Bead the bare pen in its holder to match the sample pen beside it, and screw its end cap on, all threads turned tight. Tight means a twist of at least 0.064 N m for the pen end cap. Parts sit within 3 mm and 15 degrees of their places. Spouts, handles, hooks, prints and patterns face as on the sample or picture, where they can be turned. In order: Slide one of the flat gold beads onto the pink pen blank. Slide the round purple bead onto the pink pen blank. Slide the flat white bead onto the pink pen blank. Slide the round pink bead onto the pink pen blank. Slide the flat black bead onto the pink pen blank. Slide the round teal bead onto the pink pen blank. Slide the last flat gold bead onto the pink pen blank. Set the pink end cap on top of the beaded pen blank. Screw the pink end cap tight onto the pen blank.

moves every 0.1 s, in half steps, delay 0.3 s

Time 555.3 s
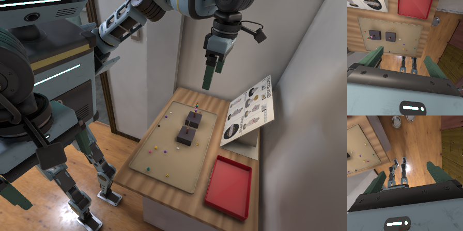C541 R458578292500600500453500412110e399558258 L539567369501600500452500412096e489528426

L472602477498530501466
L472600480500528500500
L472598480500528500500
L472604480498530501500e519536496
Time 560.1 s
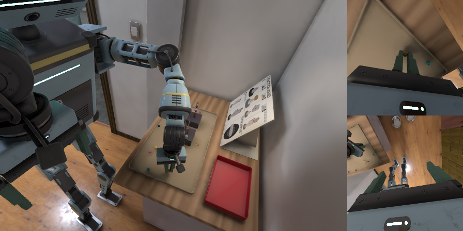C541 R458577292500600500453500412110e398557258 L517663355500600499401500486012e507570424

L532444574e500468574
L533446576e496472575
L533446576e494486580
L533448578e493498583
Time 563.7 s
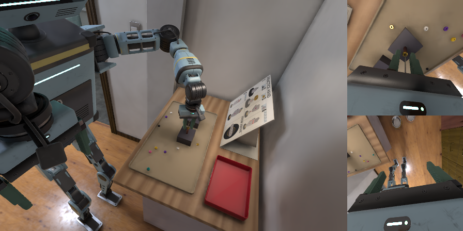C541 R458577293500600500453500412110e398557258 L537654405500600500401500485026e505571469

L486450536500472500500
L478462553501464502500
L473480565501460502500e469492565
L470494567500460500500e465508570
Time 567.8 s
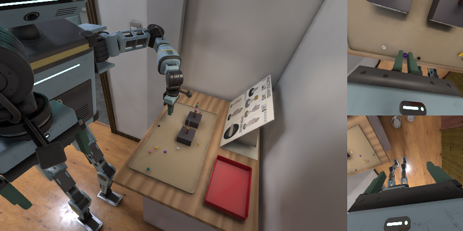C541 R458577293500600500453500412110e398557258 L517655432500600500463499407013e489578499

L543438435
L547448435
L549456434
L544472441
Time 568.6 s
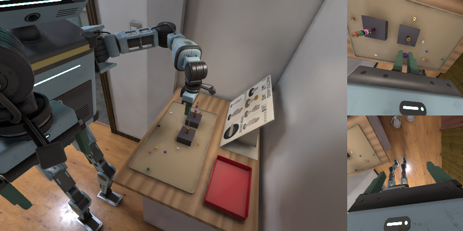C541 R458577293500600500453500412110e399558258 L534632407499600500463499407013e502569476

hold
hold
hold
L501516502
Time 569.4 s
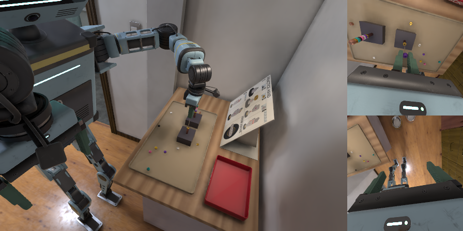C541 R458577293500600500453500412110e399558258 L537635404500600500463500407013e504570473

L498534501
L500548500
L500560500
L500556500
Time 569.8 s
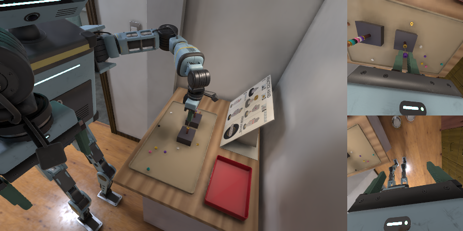C541 R458577293500600500453500412110e399558258 L537641404500600500463500407013e504571472

L502536499
L499518498
hold
L500500500
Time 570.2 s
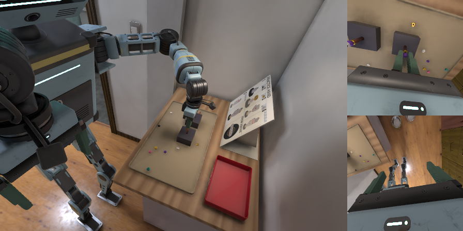C541 R458577293500600500453500412110e399558258 L537651404500600500463500407013e505576471

hold
hold
L500500500500500500513
hold
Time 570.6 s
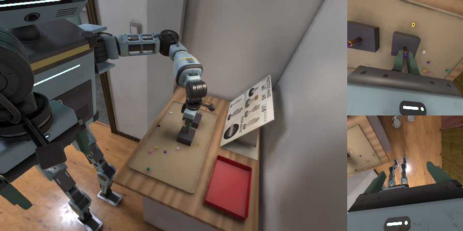C541 R458577293500600500453500412110e398557258 L537652404500600500463500407013e505577471

hold
hold
L491492505
L477476516
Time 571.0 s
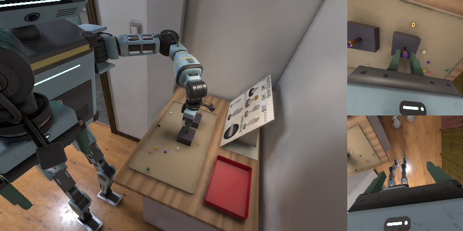C541 R458577293500600500453500412110e399558258 L537652404500600500463500407026e505577471

L461472537e479482547
L451490566
L452514587
L461536595
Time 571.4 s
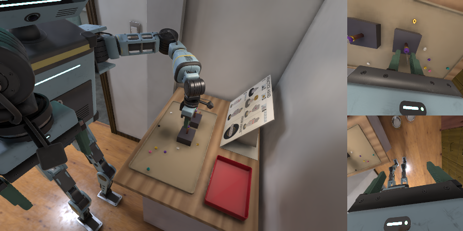C541 R458577292500600500453500412110e398557258 L533648408500600500463500407026e503575477

L470546595
L475552594
L477552595
L477550595
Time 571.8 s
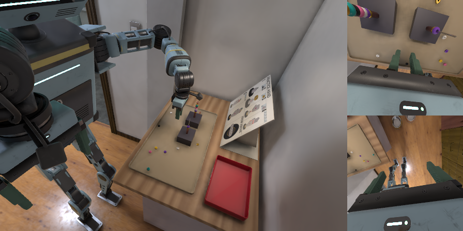C541 R458577293500600500453500412110e398557258 L524655427500600499463499407026e492578494

L478544588502500499500
L484536570
L488526547
L496512521
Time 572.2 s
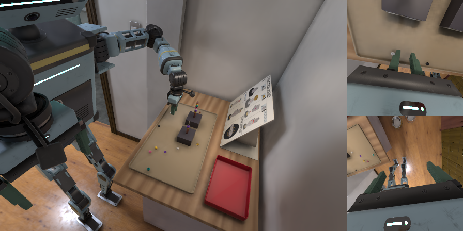C541 R458577293500600500453500412110e398557258 L519665447500600500463500407026e480582507

hold
hold
L500500500
L498506501
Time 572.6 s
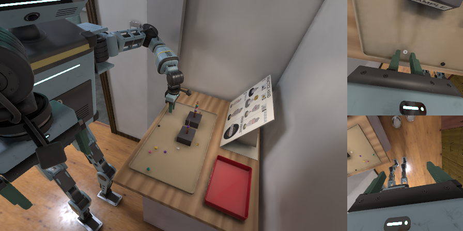C541 R458577293500600500453500412110e398557258 L518668453500600500463500407026e476583511

L498518501
L499526498
L499522498
L500514500
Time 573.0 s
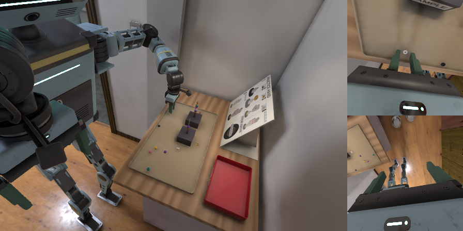C541 R458577293500600500453500412110e398557258 L517670453500600500463500407026e476583510

L500506500
hold
L500500500500500500484
hold
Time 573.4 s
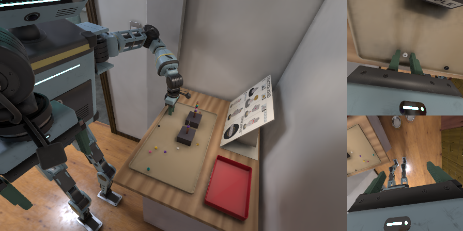C541 R458577293500600500453500412110e398557258 L517674453500600500463500407026e478584509

hold
L500500500500500500497
hold
L500500500500500500497
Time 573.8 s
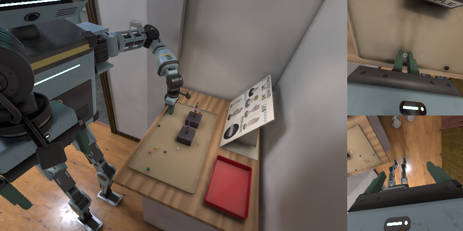C541 R458577293500600500453500412110e398557258 L517674453500600500463500407012e478584509

L500500500500500500497
L500500500500500500497
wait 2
L504476491
L508450479
L516430460
L520426444e531480474
L526426431e545474462
L530432426
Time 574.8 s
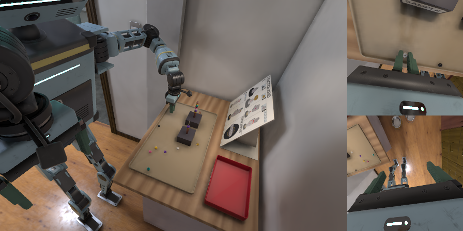C541 R458577293500600500453500412110e398557258 L519665449500600500463500407012e479583509

L529436424
L530432422
L530434422
L530440422
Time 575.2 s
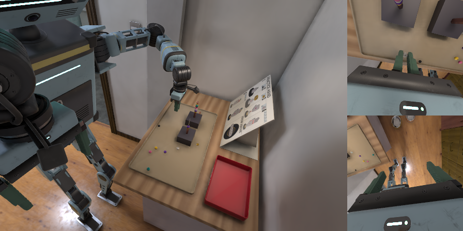C541 R458577292500600500453500412110e399558258 L525649433500600500463500407012e489577499

L534444417
L534454417e538470424
L530474429e531476430
L524490446
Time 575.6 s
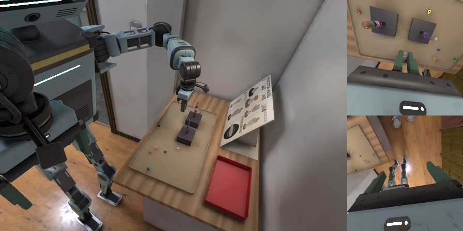C541 R458577293500600500453500412110e399558258 L532636416500600500463500407012e498571485

L513500471
hold
hold
hold
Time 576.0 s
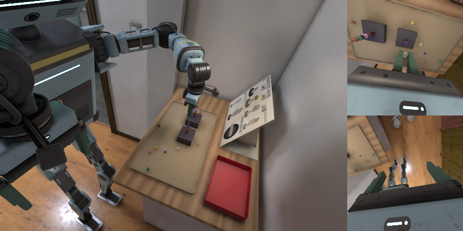C541 R458577292500600500453500412110e399558258 L537632404500600500463500407012e504568473

L500500500
hold
L500508500
L500522500
L501528502
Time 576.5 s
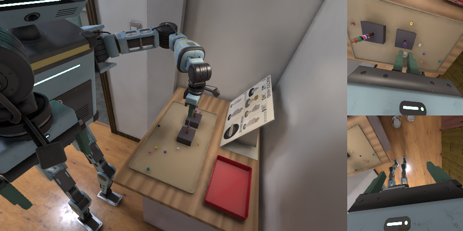C541 R458577293500600500453500412110e399557258 L537632404500600500463500407012e503568473

L500522500
L500518500
L500520500
L500530500
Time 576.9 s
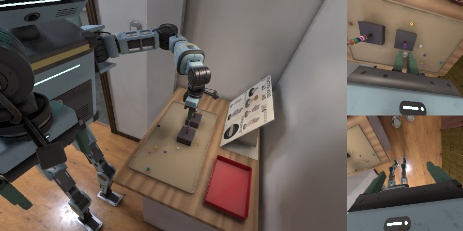C541 R458577293500600500453500412110e399558258 L537637404500600500463500407012e504570473

L500546500
L500550500
L500538500
L500524500
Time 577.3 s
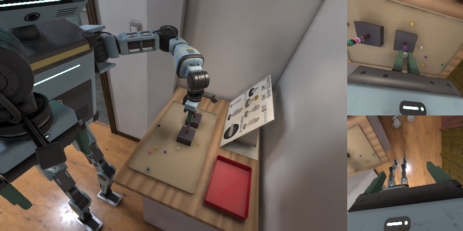C541 R458577293500600500453500412110e398557258 L537644404500600500463500407012e504573472

hold
L500502500
hold
hold
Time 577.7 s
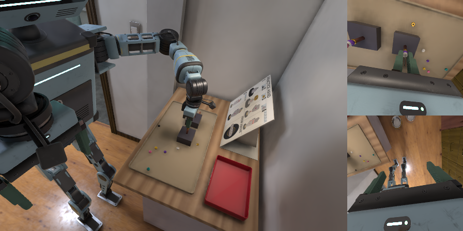C541 R458577293500600500453500412110e398557258 L537649404500600500463500407012e505576472

L500500500500500500514
hold
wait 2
L489492502500498500500e498488504
L470476504500496500500
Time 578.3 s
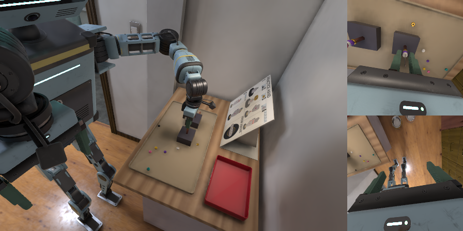C541 R458577293500600500453500412110e399558258 L537649404500600500463500407026e505576472

L446476495498492501500
L421498480499486503500
L412522462501482502500
L414540449500482500500
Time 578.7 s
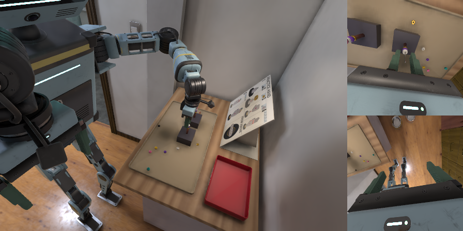C541 R458577293500600500453500412110e398557258 L533646404501600500465500406026e504573474

L421552445500484500500e517514450
L424556443501482502500e519518438
L427556443499482503500e518524433
L427554443498482501500e515530431
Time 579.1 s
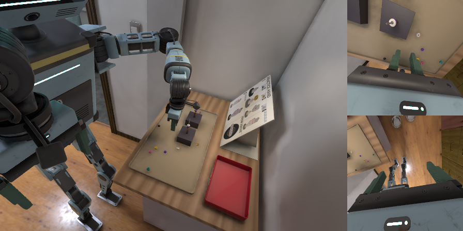C541 R458577293500600500453500412110e398557258 L515652396500600500477500403026e506576467

L433548447500486500500e510530434
L447536457500490500500e504524444
L466526474498494501500
L485514490
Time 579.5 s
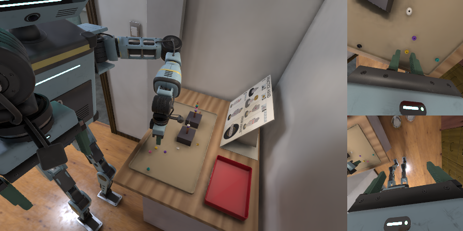C541 R458578293500600500453500412110e399558258 L501663385500600500488500401026e509580456

hold
L500500500500500500500
hold
hold
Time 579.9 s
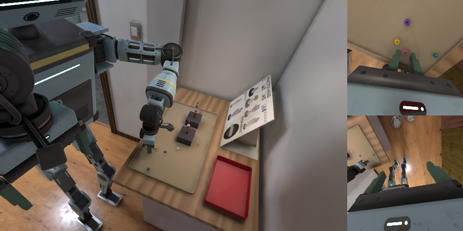C541 R458577293500600500453500412110e398557258 L493668378500600500493500400026e509584448

L503508501
L501516502
L500520500
L500520500
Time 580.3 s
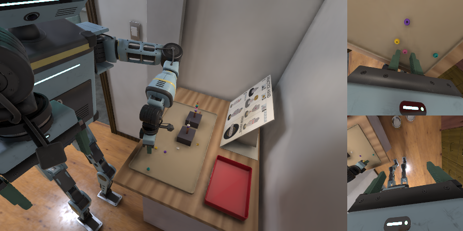C541 R458577293500600500453500412110e398557258 L493668378500600500493500400026e509584448

L500514500
L500508500
L500504500
hold
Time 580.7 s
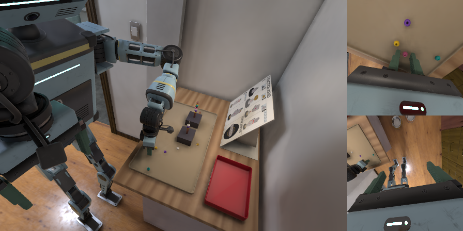C541 R458577293500600500453500412110e398557258 L493673379500600500493500400026e509587447

hold
L500500500500500500484
hold
hold
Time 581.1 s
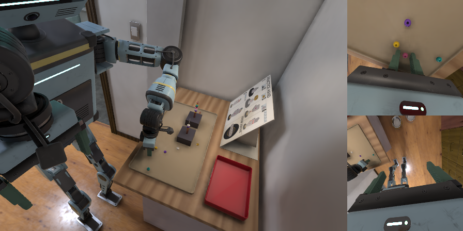C541 R458577293500600500453500412110e398557258 L493673379500600500493500400026e509587447

hold
hold
L500500500500500500497
hold
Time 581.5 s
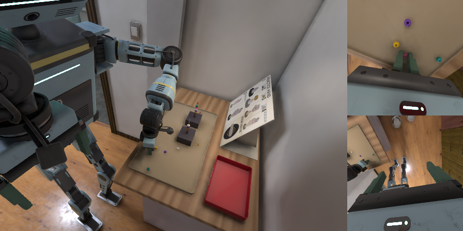C541 R458577293500600500453500412110e398557258 L493673379500600500493500400013e509587447

hold
L508476505
L518452510
L535432519
L548426530e497452546
L559424537e493452551
L565430538
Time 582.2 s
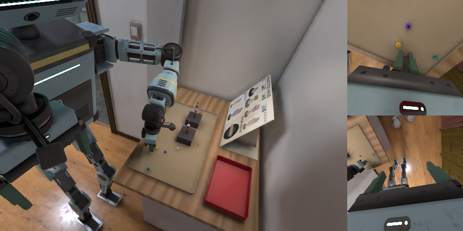C541 R458577293500600500453500412110e398557258 L497665381500600500493500400012e509582452

L569432538
L569436542502500499500
L569436542
L571438541
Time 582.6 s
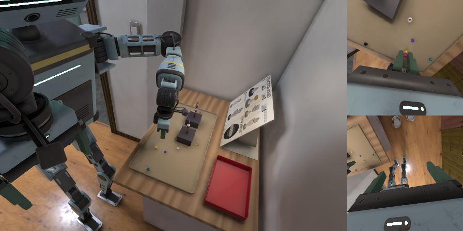C541 R458577293500600500453500412110e399558258 L511649389500600499493499400012e507574464

L576444541
L578454542e491482520
L568474536
L552490525
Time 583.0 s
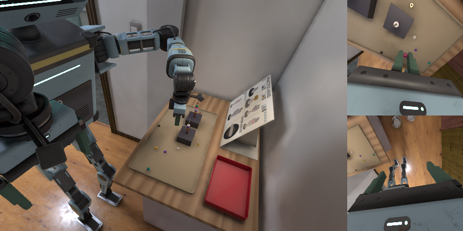C541 R458577293500600500453500412110e399558258 L526635398500600500493500400012e504570471

L529498513
L510500506
hold
hold
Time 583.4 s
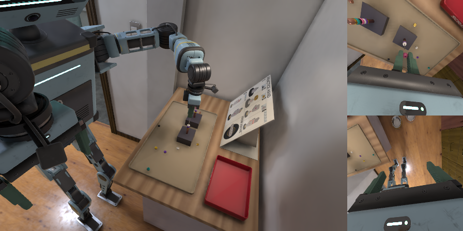C541 R458577293500600500453500412110e399558258 L537632404499600500493500400012e504569473

L499514498
L499526498
L500526500
L500518500
